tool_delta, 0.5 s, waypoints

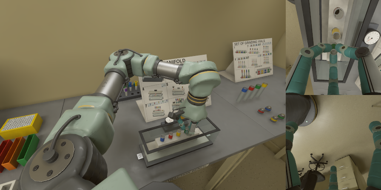R 508 177 -232, 0 100 0, 73 0 -69, 142, tips 0 -84 145, 73 42 146, -72 42 146. L 176 415 330, 1 100 1, -81 0 59, 10, tips 0 13 146, 10 -6 146, -13 -7 146. Base. Head 51 36. Camera 511, 0 59 80, 100 0 0

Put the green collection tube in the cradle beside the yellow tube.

R500500500t500500500i500500500m500499500 L500500502500500500490t500497499i496502499m505503498 B500500500
